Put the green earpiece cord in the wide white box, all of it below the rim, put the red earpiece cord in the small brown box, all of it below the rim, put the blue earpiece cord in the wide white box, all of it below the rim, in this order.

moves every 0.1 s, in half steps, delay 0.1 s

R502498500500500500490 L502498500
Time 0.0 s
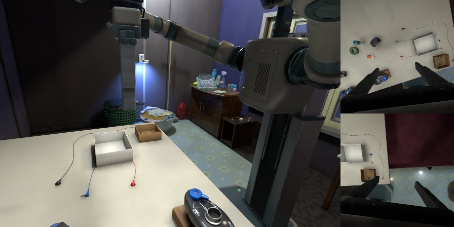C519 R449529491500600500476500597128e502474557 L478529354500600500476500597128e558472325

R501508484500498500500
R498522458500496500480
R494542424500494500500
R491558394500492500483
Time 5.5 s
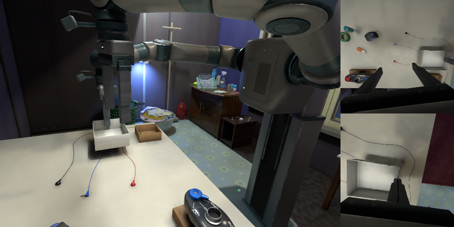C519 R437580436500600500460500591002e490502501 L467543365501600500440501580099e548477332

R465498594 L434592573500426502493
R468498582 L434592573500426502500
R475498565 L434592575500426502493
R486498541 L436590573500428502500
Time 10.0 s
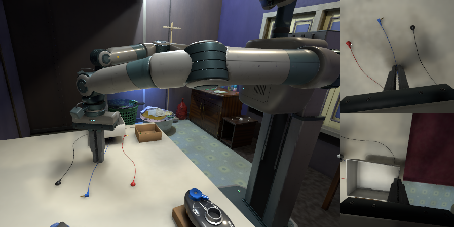C519 R429580455500600500460500592002e488502515 L443595391500600500400500503007e523507365

R502498500
L502496500
L502478500
L502452500
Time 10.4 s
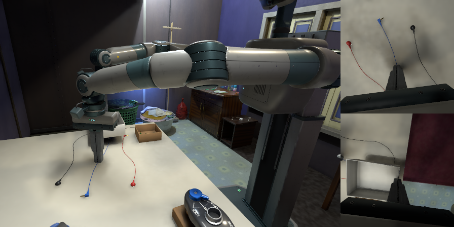C519 R429580455500600500460500592002e488502515 L443595391500600500400500503001e523508365

L504422500
L504402500
L504388500
L504388502
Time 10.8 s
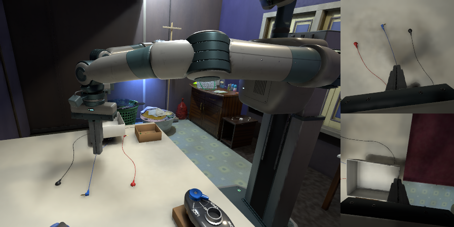C519 R429580455500600500460500591002e488502515 L443585391499600500400499503001e524501364

L504400502
L504414502
L504434500
L504448500
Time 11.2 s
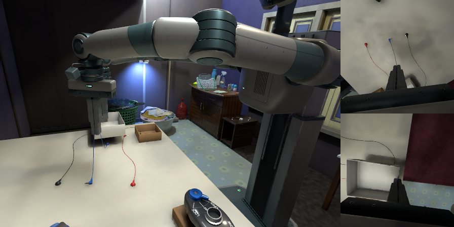C519 R429580455500600500460500592002e488502515 L443567391499600500400499503001e525492364

L502458500
L504460500
L504462500
L504460500
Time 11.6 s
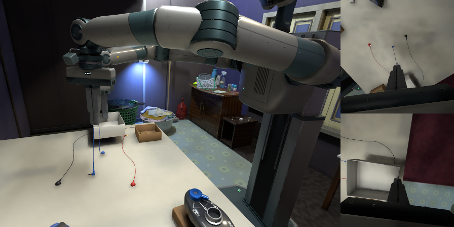C519 R429580455500600500460500592002e488502515 L443559391500600500400500503001e525488364

L504452500
L504442500
L510428491
L517418481
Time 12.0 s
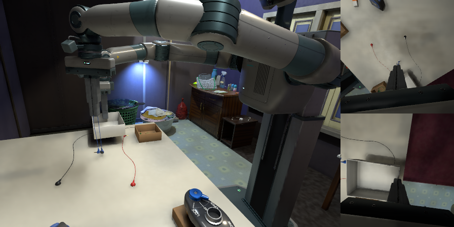C519 R429580455500600500460500591002e488502515 L443551391500600500400500503001e526484365

L534430456e524460467
L551450433e537464436
L562476415
L565492407
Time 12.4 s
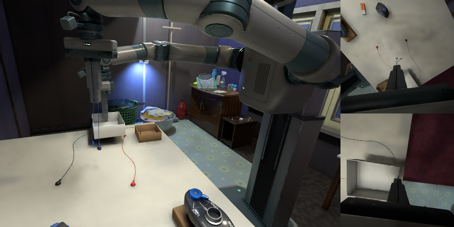C519 R429580455500600500460500592002e488502515 L448540385499600500400499503001e530476359

L567500406
L567502408
L568502410
L568500410
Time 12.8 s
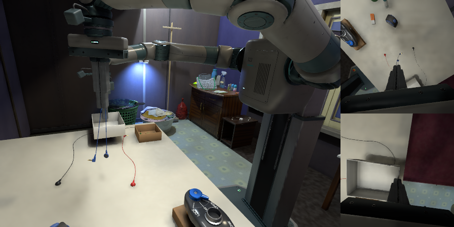C519 R429580455500600500460500592002e488502515 L459539369499600500400499503001e541474342

L567500408
L567500408e561504433
L567502408e559504439
L566502411e561506443
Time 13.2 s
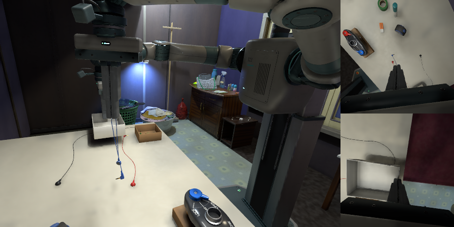C519 R429580455500600500460500592002e488502515 L470540353499600500400499503001e553475328

L562502417
L556500425
L547500438
L536500452
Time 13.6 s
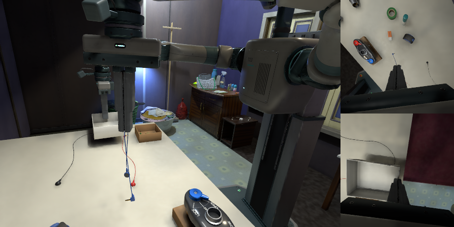C519 R429580455500600500460500592002e488502515 L481540338499600500400499503001e565476317

L523498473
hold
hold
hold
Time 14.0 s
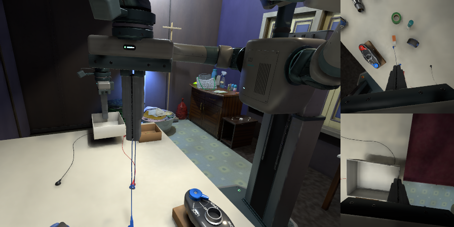C519 R429580454500600500460500592002e488502515 L486541331499600500400499503001e570477314

hold
hold
L502496504
hold
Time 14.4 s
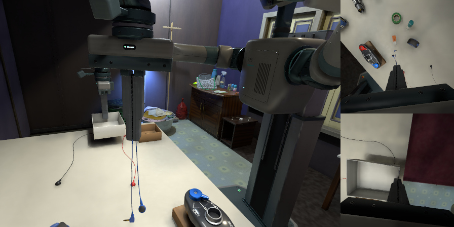C519 R429580455500600500460500591002e488502515 L486541331500600500400500503001e570477314

L504496506
L504496504
hold
L502496502
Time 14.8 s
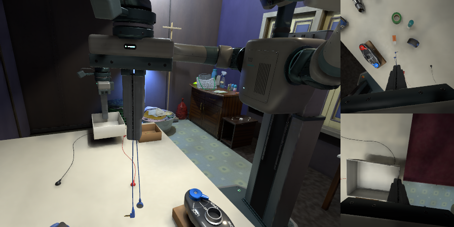C519 R429580455500600500460500592002e488502515 L486540332500600500400500503001e570477314

hold
hold
hold
hold
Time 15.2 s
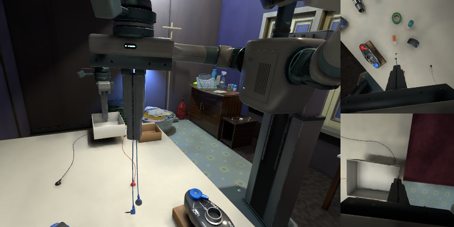C519 R429580455500600500460500592002e488502515 L486540332500600500400500503001e570477314

hold
hold
hold
hold
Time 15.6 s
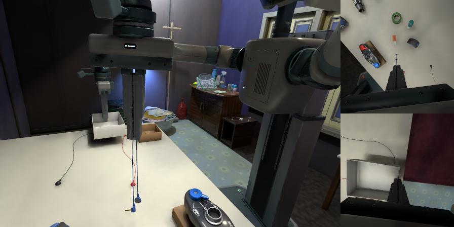C519 R429580455500600500460500592002e488502515 L486540332500600500400500503001e570477314

hold
hold
hold
hold
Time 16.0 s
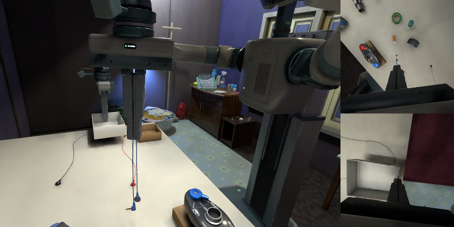C519 R429580455500600500460500592002e488502515 L486540332500600500400500503001e570477314

hold
hold
hold
hold
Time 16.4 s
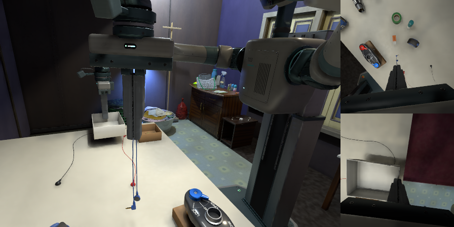C519 R429580455500600500460500592002e488502515 L486540332500600500400500503001e570477314

hold
hold
hold
hold
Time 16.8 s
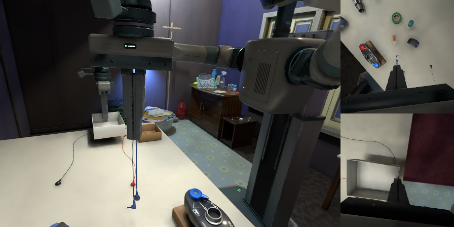C519 R429580455500600500460500592002e488502515 L486540332500600500400500503001e570477314

R507498478498502500500
R512498453498504500500
R518498425500504500500
R521498411500506502500
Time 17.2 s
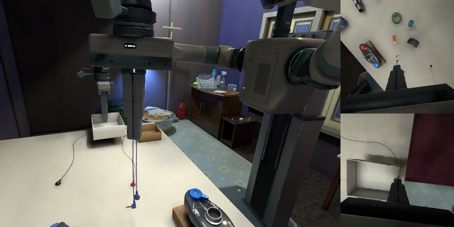C519 R429580451501600500461501592002e489503513 L486540332500600500400500503001e570477314

R521496403500506502500
R521496403498506502500
R521498405498506502500
R521500409498506502500
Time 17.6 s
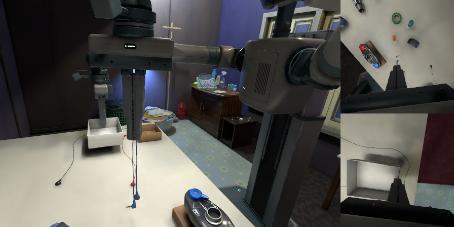C519 R433580435500600500464500593002e490503498 L486540331500600500400500503001e570477314

R518512425
R513524447500504500500
R509536472
R503540490
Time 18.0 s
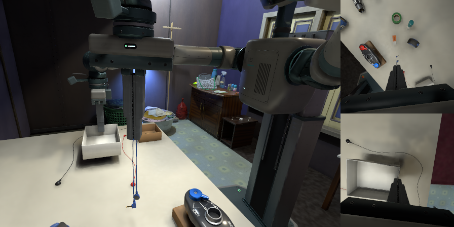C519 R436582421500600500467500594002e493506484 L486540331500600500400500503001e570476314

R502534500
R504526504
R504514504
hold
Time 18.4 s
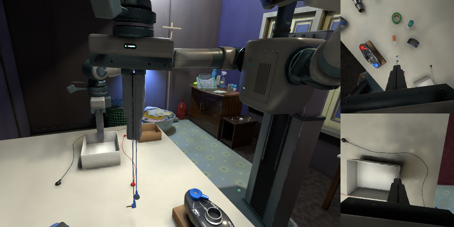C519 R436589419500600500467500594002e495510481 L486540332500600500400500503001e570476314

hold
R504500502
hold
hold
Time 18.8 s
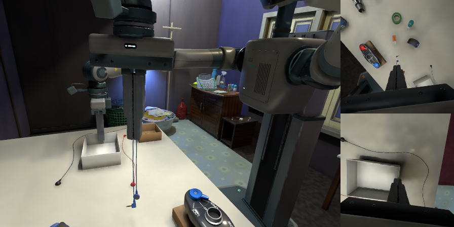C519 R436589420500600500467500594002e495511481 L486540332500600500400500503001e570476314

R502500502500500502520
hold
hold
hold
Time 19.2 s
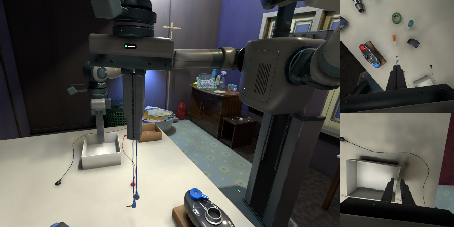C519 R436590419500600500467500594022e495511481 L486540332500600500400500503001e570476314

R504480504
R504454504
R515428511
R537416524e485438559
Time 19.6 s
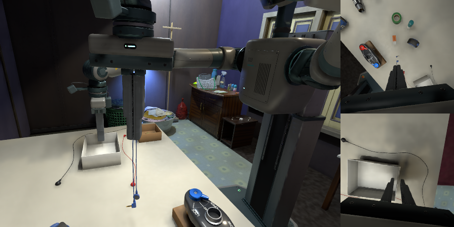C519 R436587419499600500467500594022e494509482 L486540332500600500400500503001e570476314

R562430541498500500497
R585460556498498498500
R599486565
R612500570500498496500
